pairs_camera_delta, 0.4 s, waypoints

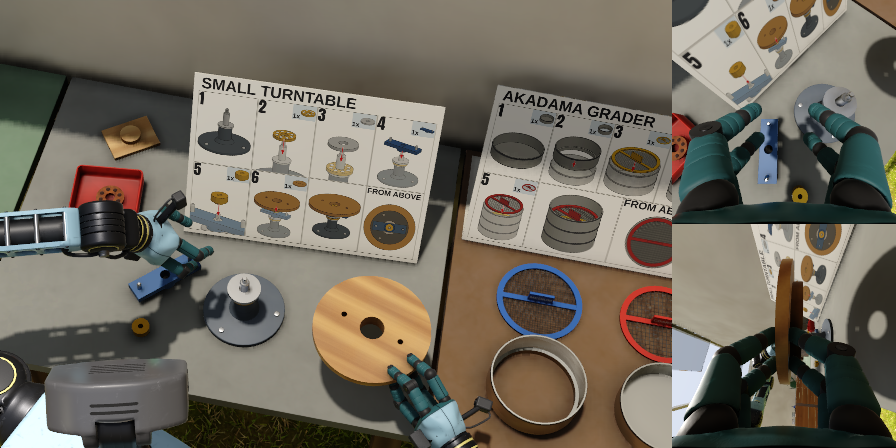R 104 229 1753, -55 -78 31, -14 45 88, 5, tips 19 -11 131, 19 10 130, -19 10 130, -19 -11 131. L -241 32 1831, 46 13 88, 57 71 -40, 48, tips 19 33 131, 19 -31 131, -19 -31 131, -19 31 131. Base. Camera 1717, 8 -53 -84

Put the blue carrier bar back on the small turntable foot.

R: position x=+0 y=+0 z=-1 rotation rx=+0.4 ry=-0.2 rz=+0.2 grip=-5 thumb thumb_x=+0 thumb_y=+31 thumb_z=-20 index index_x=-1 index_y=-41 index_z=-32 middle middle_x=-1 middle_y=-42 middle_z=-35 ring ring_x=+0 ring_y=+46 ring_z=-53 | L: position x=-40 y=+21 z=+58 rotation rx=+0.0 ry=-0.3 rz=+0.0 grip=+4 thumb thumb_x=+0 thumb_y=+2 thumb_z=+0 index index_x=+0 index_y=-3 index_z=+0 middle middle_x=+0 middle_y=-3 middle_z=+0 ring ring_x=+0 ring_y=+3 ring_z=+0 | base forward=+0 left=+0 turn_left=+0.0
